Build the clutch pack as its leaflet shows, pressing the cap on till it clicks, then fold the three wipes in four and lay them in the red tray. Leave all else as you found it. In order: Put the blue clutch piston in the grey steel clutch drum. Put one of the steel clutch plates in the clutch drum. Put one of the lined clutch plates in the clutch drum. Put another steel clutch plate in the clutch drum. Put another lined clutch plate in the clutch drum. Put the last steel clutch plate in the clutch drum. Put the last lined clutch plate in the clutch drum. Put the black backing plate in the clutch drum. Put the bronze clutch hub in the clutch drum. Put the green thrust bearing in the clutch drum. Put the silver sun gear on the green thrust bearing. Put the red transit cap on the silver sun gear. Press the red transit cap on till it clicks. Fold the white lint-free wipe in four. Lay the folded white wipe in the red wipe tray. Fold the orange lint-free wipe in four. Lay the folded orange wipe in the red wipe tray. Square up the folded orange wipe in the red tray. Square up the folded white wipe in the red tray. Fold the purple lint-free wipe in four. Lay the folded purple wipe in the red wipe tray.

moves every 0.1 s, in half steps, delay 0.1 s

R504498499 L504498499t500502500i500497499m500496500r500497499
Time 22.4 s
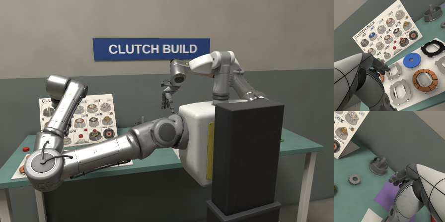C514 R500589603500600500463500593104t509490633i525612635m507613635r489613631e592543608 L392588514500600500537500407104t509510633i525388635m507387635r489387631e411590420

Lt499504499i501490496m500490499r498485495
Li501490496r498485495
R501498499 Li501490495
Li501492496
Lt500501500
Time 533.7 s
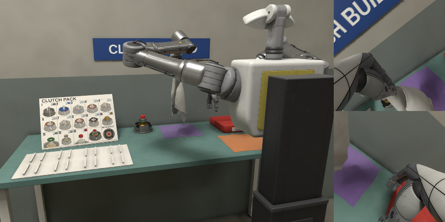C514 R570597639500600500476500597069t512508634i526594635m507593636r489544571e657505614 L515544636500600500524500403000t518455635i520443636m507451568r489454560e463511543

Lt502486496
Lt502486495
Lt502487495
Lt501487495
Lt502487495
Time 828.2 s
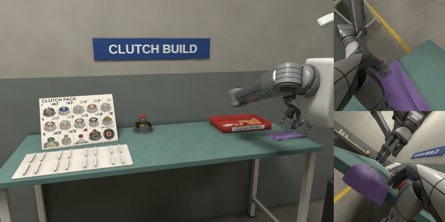C514 R719642658440578485424438482083t511501634i525600635m507601635r489544572e800568612 L689622632470595492408469477083t511499634i525400635m507400635r489456571e598573600

L476530501
L476534501
L477534499
L484530498
L492528497
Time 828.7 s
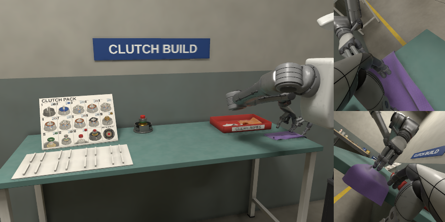C514 R719642658440579485424438482083t511501634i525600635m507601635r489544572e800568612 L683630632470595492408469477083t511499634i525400635m507400635r489456571e594578596

L494520497
L497512497
L497504497
L496500496
L493500496
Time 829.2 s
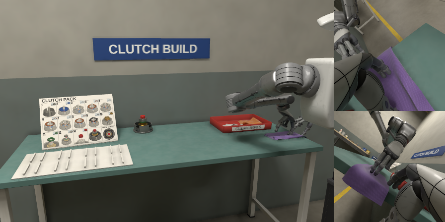C514 R719642658440579485424438482083t511501634i525600635m507601635r489544572e800568612 L682634632470595493408469477083t511499634i525400635m507400635r489456571e594579595

L492500497i501500500
L490500496
L487500493
L486500494
L486500494
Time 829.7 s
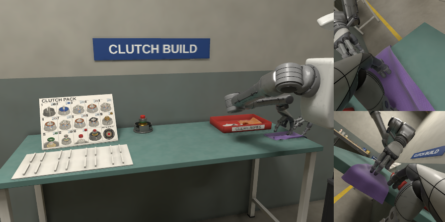C514 R719642658440578485424438482083t511501634i525600635m507601635r489544572e800568612 L680634632471595493407470477084t511499634i526398635m507399635r489456571e592579594

L487500495i500502500m499500500
L487500495
L490500496
L490500496
hold
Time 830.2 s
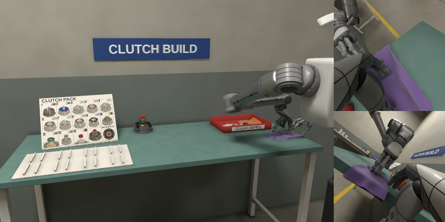C514 R719642658440578485424438482083t511501634i525600635m507601635r489544572e800568612 L678634631471595493407470477084t511499634i526400635m506398635r489456571e590579593

hold
Li500499500m500502500
Lm500502501
hold
hold
hold
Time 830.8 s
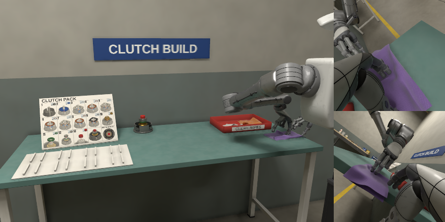C514 R719642658440579485424438482084t510501634i525601635m507601635r489544572e800568612 L677634631471595493407470477084t511499634i526399635m507399635r489456571e589579593

Ri500501500 L499500499m501501500
Rt499496500i500505500m500504500 L500500497t499504500i500496500m501497500
Rt499494500i500506500m500506500 L501500499t499506500i500494500m501495500
L504498499m500494500
L509492497i500494499m500493500
L513488499m500494500
L514488500i500498500
L513488499i500501501m500501500
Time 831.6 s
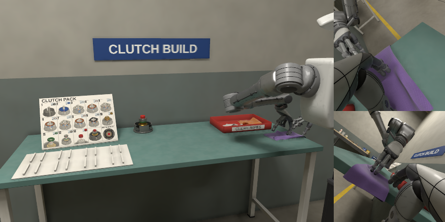C514 R719642658440578485424438482095t510495634i525606635m507607635r489544572e800568612 L680633631470595493408469477097t510505633i526392635m507391635r489456571e592579595

L517484498
L521478496
L526474498m500501500
L528472498
R497498497 L533474497500500503500
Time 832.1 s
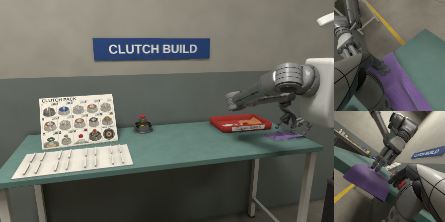C514 R719642658440579485424438482095t510495634i525606635m507607635r489544572e800568612 L684629631470595493408469477096t510505633i526393636m507393635r489456571e595577597

R496498496500498500500 L535478497498500504500
R497498494500498503500 L538486497498500507500
R496498493500500503500 L540492498498500507500
R495500491498500504500 L542496498498500510500
R493500493500500506500 L541500497498500510500
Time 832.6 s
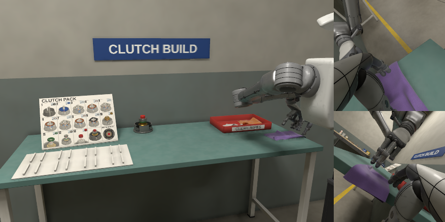C514 R719642657439577485425437481095t510495634i525606635m507607635r489544572e799569612 L695624631465593491409464478096t510505633i526393636m507393635r489456571e609573603

R492500491500500506500 L543504495498500510500
R490500490498500507500 L541506497498500513500
R486500488498500507500 L541504497498500513500
R486500488498500507500 L541504497497500511500
R483500488 L541506497498500510500
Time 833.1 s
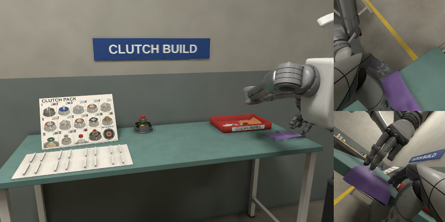C514 R716643655434573484429432482095t510495634i525606635m507607635r489544572e798573611 L706626631454588488414453479096t510505633i526393636m507393635r489456571e626570606

R480500488498500504500 L540510495500500511500e565484504
R480498488 L533518497498500513500e564474506
R482498490500500503500 L524528496498500513500e558470506
R480498491 L516534496498500510500e551474504
R478498491 L506538497498500510500e542478501
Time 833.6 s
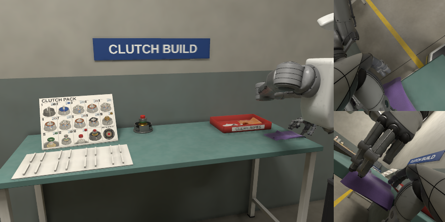C514 R712643653432571483431429483095t510495634i525606635m507607635r489544572e798575611 L715631631444582486421442480096t510505633i526393636m507393635r489456571e641563607

R478498491 L501540499497500508500e540482498
R479498492 L500540497498500507500e538488497
R480498491 L493536496500500508500e530500494
R479498490 L486530494500500508500e517510492
R480498491 L473518489500500506500e496510498
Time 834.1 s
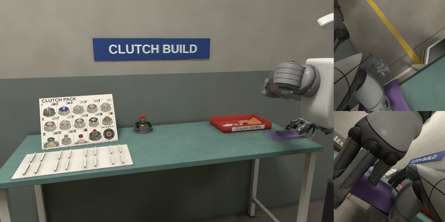C514 R706643652432571483431429483095t510495634i525606635m507607635r489544572e796575611 L715642630437576484426435482096t510505633i526393636m507393635r489456571e649561606

R479498492 L463508488498502504500
R479496492 L462502489
R482498493 L468498489500500503500
R487498493 L478498491
R490498493 L486498494
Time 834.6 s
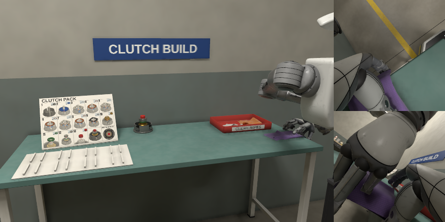C514 R701643650432571483431430483095t510495634i525606635m507607635r489544572e795576612 L706643628434574484429432482096t510505633i526393636m507393635r489456571e641562607

R492498494
hold
hold
hold
R500496497t501504500i500495500m500497500 L500496497t501496500i500502500m500503500
R503494497t501507500i500492500m500493500 L504494499t501492501i500506500m500507500
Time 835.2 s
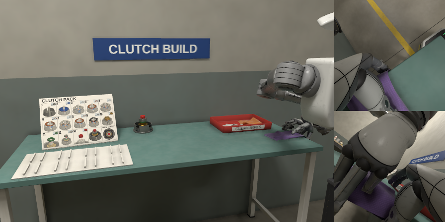C514 R700643650432571483431429483094t510496634i525605635m507606635r489544572e795576612 L706643628434573484429432483094t510504634i526394636m507394635r489456571e641562607

R509490497t502510500i500490500m500490500 L507492499t502490501i500509500m500510500
R511488500t502510500i500490500m500489500 L511490500t502489500i500510500m500511500
R514488500t501505500i500494500m500490500 L513488502t502490500i500510500m500510500
R516486502t500500501i500495500m500495500 L514486500t500498500i500503500m499500500
R513480502t500506500r500500499 L514480500500500500500t500498500i500497500m500499500
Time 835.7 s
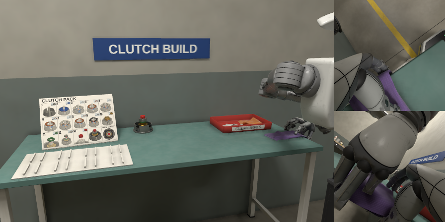C514 R704641650432571483431429483070t511506634i525592635m507591635r489544572e797574611 L709641629434573484429432483068t512490634i526406636m507406636r489456571e644561607

R511478500t501520499i500490500m500493499r500500497 L511478500t500496500i499500500m500502500
R511480500t503537495i499483499m499485497 L508478500t500491500i499503500m500506500r500500498
R508480500t499496500i500501500m499500500r500500501 L508480500t500501500i500499500m500501500r500500501
R504480499t499501500i500498500m500499500 L507482499t500502500i500501500m500502500r500500501
R501482499t498488501i501506501m500505502 L504484499i500503500m500501500r500500501
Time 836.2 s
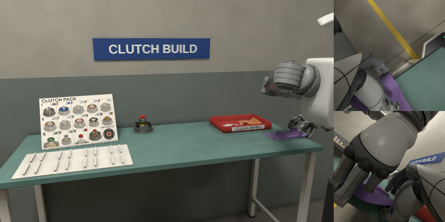C514 R707636651432571483431429483050t513519634i525584635m506586635r489544571e800571611 L712636630434573484429432483066t512488634i525405636m507407636r489457572e647558607

R501490499t499493500i500505500m500504501 L500488497i500503500
Ri500507500 Li500503500
Lt501489499i500503500m500506499r500500499
Lt502474496i499511499m500513497r500500497
Lt500502500i500500499m500499500r500501500
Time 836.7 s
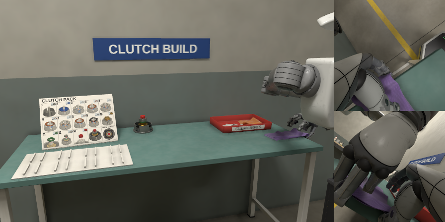C514 R707635651432571483431429483062t512512634i525590635m506589636r489544571e800570611 L712635630434573484429432483047t514477633i525412636m507415634r489456570e647557607

Lt498510501i501499500m500496501r500500501
Lt497516501i501495500m500492501
hold
hold
hold
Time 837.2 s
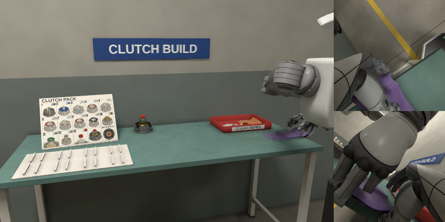C514 R707635651432571483431429483062t512512634i525590635m506590636r489544571e800570611 L712635630434573484429432483062t512488634i526410635m507410635r489457571e647557607

hold
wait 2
R499496499t501504500i500498500m500497500 L503496497t501496500i500503500m500502500
R500494497500500497500t501508500i500494500m500494500 L504494496t501493500i500506500m500506500
R501492499502500496500t502510500i500491500m500491500 L506494497t502490500i500509500m500509500
R503492497502500496500t502511500i500489500m500489499 L504494499500500497500t502489500i500510500m500510500
